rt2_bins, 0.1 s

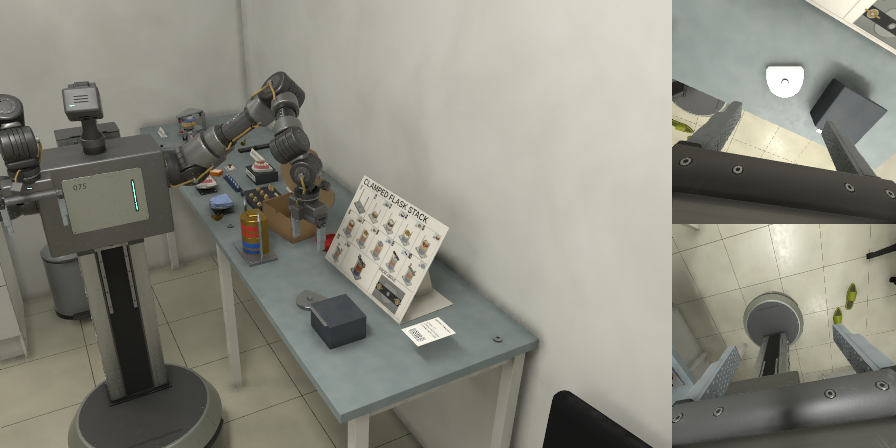R 342 -181 350, 0 0 -100, 0 -100 0, 110. L 479 472 210, 0 0 -100, 97 26 0, 95. Base. Camera 1850 -133 1039, -79 40 -46, 45 89 -1

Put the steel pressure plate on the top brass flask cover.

0 128 128 128 128 128 128 0 128 128 122 128 128 114 34 128 128 128
